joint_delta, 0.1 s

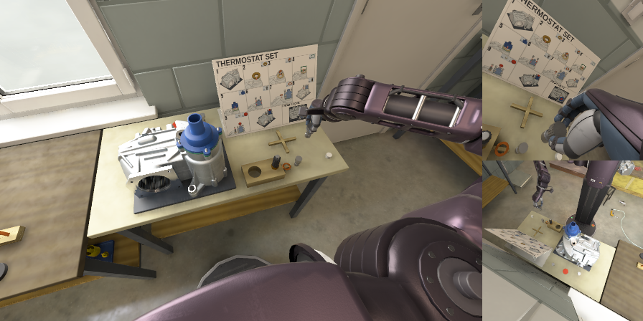R joints 93 88 -102 129 49 -71 76, 414 -353 934, 0 0 -100, 90 -45 0, 19, tips 12 24 104, 20 54 105, 5 56 105, -9 36 47, -19 36 42. Torso joints 638. Base. Head -20 57. Camera 116 -28 1347, 52 -19 -83, -34 -94 0

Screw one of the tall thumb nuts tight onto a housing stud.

R547478562507597459414485t501509497i499495499m500495498r500500500l500500500 B500500500
